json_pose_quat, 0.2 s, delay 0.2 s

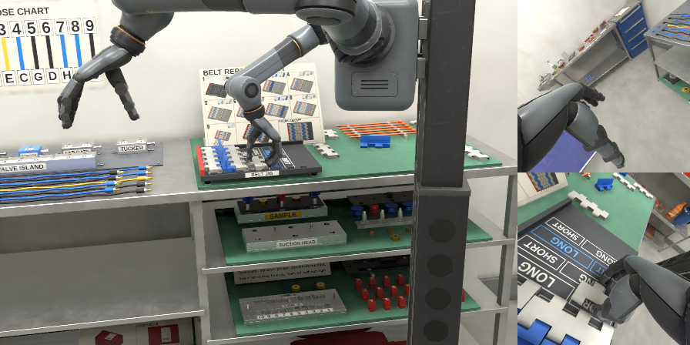R 383 -298 64, 33 3 -94, -90 -30 -33, 41, tips 17 18 123, 26 75 125, 6 76 124, -15 76 121. L 542 404 352, 0 0 -100, -92 -39 0, 96, tips 17 13 122, 29 -106 123, 6 -107 125, -18 -107 121. Base. Camera 38 1457 598, 19 -93 -31, -98 -18 -3
{"right": {"position": [0.383, -0.298, 0.064], "rotation": [0.110, -0.797, 0.580, -0.130], "gripper": 0.041, "thumb": [0.017, 0.018, 0.123], "index": [0.026, 0.075, 0.125], "middle": [0.006, 0.076, 0.124], "ring": [-0.015, 0.076, 0.121]}, "left": {"position": [0.542, 0.404, 0.352], "rotation": [0.000, -0.833, 0.553, -0.001], "gripper": 0.096, "thumb": [0.017, 0.013, 0.122], "index": [0.029, -0.106, 0.123], "middle": [0.006, -0.107, 0.125], "ring": [-0.018, -0.107, 0.121]}, "base": [0.000, 0.000, 0.000]}

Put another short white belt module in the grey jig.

{"right": {"position": [0.398, -0.293, 0.064], "rotation": [0.111, -0.797, 0.579, -0.130], "ring": [-0.015, 0.075, 0.121]}}
